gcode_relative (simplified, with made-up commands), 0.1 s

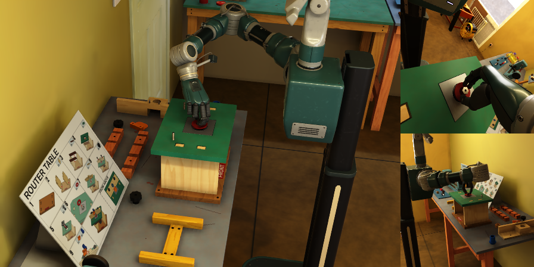R 384 1 223, 0 1 -100, -57 82 1, 22, tips 15 28 124, 23 65 125, 6 66 125, -10 40 65, -21 39 59. Base. Camera 169 1534 1172, 11 -83 -55, -99 -16 3

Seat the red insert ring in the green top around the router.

G91 G1 X0.1 Y0.1 Z-2.8 A0.0 B0.0 C0.0 S26.8
